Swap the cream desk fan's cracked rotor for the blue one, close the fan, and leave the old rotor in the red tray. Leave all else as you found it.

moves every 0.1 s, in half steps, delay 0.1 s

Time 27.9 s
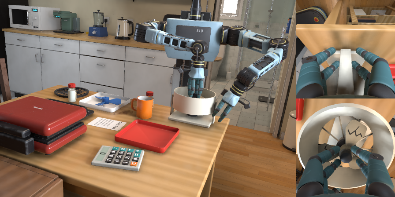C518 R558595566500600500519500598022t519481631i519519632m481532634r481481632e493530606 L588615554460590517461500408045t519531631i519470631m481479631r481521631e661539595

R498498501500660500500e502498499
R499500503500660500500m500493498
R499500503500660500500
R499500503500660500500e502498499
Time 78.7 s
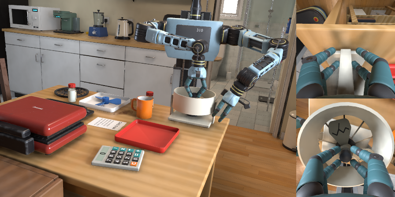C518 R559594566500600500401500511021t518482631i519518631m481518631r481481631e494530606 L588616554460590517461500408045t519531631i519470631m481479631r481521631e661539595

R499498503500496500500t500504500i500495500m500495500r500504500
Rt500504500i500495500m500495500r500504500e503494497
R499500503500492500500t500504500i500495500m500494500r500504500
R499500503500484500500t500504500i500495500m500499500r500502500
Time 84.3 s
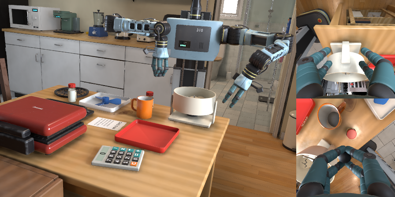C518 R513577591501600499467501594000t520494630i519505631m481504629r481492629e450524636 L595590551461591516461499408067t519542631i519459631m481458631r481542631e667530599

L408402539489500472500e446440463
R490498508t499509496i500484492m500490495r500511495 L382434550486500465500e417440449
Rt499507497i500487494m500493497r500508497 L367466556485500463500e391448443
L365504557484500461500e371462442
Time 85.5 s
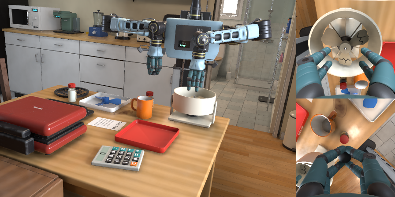C518 R509577593500600500471500596000t520494630i519506631m481504629r481492629e448524639 L558585566500600499461499408067t519542631i519459631m481458631r481542631e632517585

hold
L501500502
hold
R503500501 L503502501
hold
L504500500
R503498501
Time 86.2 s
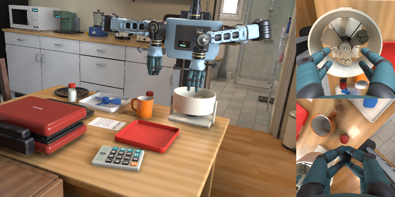C518 R509577593500600500471500596000t520494630i519506631m481504629r481492629e448524638 L558586566500600499461499408067t519542631i519459631m481458631r481542631e632517585

hold
hold
hold
L501520502t500495500i500505500m500504500r500496500
L501542502
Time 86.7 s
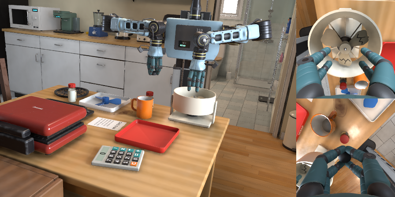C518 R509577593500600500471500596000t520494630i519506631m481504629r481492629e448524638 L559586566500600499461499408067t519542631i519459631m481458631r481542631e632517585

L503556503t500495500i500505500m500505500r500496500
L503554503t500495500i500505500m500505500r500495500
L503546503500500500500t500495500i500505500m500505500r500495500
L503540503t500495500i500505500m500505500r500495500
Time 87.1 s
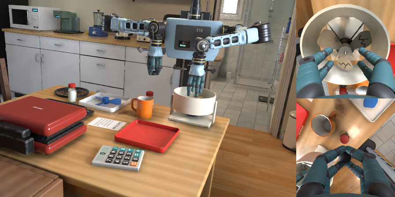C518 R509577593500600500471500596000t520494630i519506631m481504629r481492629e448524638 L559594566500600500461500408054t519535631i519465631m481464631r481537631e631522584

L503530501t500495500i500505500m500505500r500495500
L501520502t500495500i500505500m500505500r500495500
L501510502t500495500i500505500m500505500r500495500
Lt500494500i500505500m500505500r500494500
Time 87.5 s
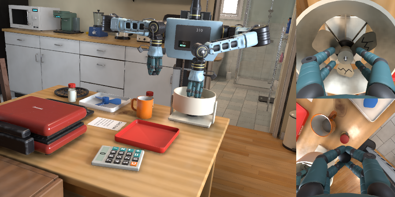C518 R509577593500600500471500596000t520494630i519506631m481504629r481492629e448524638 L559599566500600500461500408043t519529631i519470631m481469631r481531631e631524584

Lt500494500i500505500m500506500r500494500
Lt500494500i500506500m500506500r500494500
Lt500494500i500506500m500506500r500494500
Lt500494500i500506500m500506500r500494500
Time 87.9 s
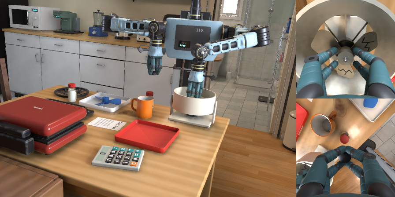C518 R509577593500600500471500596000t520494630i519506631m481504629r481492629e448524638 L559599566500600500461500408029t519521631i519476631m481476631r481524632e631524584

Lt500494500i500506500m500506500r500494500
Lt500494500i500506500m500506500r500494500
Lt500499500i500506500m500506500r500494500
L501498502i500501500m500503500r500494500
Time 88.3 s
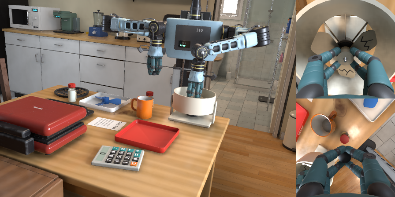C518 R509577593500600500471500596000t520494630i519506631m481504629r481492629e448524638 L559599566500600500461500408018t519516632i519482632m481482632r481518632e631524584

L501486502t500495498i500505498m500505498r500495498
L501470502t500488496i500513495m500513495r500487495e501482502
L503448501t500485494i500519492m500519492r500482492e503474503
L501430504t500487495e504464505
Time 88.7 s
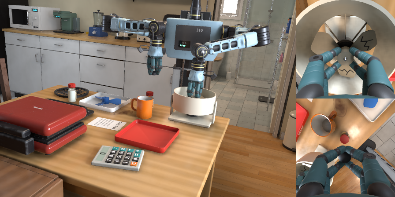C518 R509577593500600501471500596000t520494630i519506631m481504629r481492629e448524638 L559597566500600500461500408015t519514631i519483631m481484631r481515631e631522584

L501408504r500484493
L501392504i500520492m500519492r500483493
L501396502t499487494i500522490m500521490r500481491
L501414502t499485494i500524489m500523489r500479490
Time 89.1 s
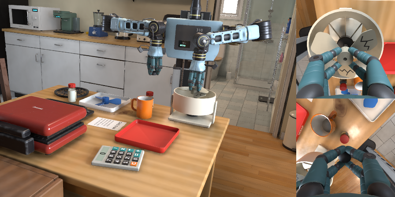C518 R509577593500600500471500596000t520494630i519506631m481504629r481492629e448524638 L559582566500600499461499408013t519513631i519484631m481484631r481514631e633515585

L503444501t499485493i500525488m500524488r500478489
hold
hold
hold
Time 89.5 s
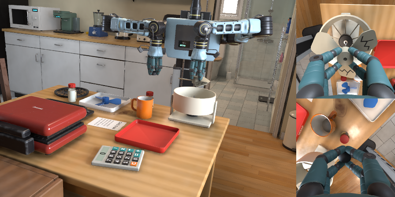C518 R509577593500600500471500596000t520494630i519506631m481504629r481492629e448524638 L559573566500600500461500408012t519513630i519484631m481485631r481514631e633513586

L501498502
hold
B500500498
B500499491
B501498480
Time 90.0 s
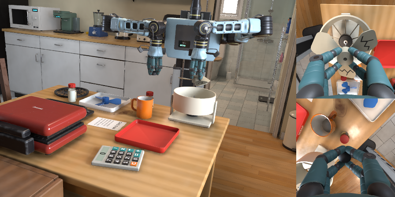C518 R509577593500600500471500596000t520494630i519506631m481504629r481492629e447524639 L558573566500600500461500408012t519513630i519484631m481485631r481514631e632513585

B501496469
B502495459
B502494451
B502493442
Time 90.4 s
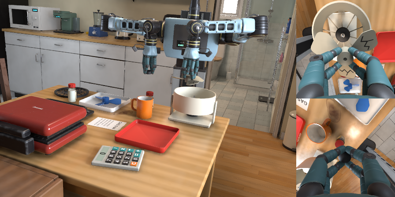C518 R499577599500600500481500598000t520494630i519506631m481504629r481492629e442524653 L545573567500600500452500412012t519513630i519484631m481485631r481514631e619513578

B502492435
B502491429
B503491424
B503490420
